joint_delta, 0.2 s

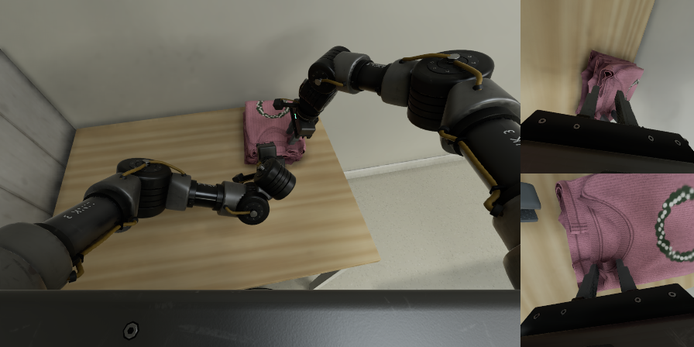R joints 81 10 -108 56 -54 6 41, 655 -102 72, 13 22 -97, 98 12 16, 32. L joints 51 1 -106 85 63 -91 138, 566 -9 89, 78 12 -61, 61 9 79, 30. Torso joints 816. Base. Head 0 58. Camera 119 0 697, 53 0 -85, 0 -100 0

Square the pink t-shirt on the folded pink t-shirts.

R499502501506500496502497 B500500500
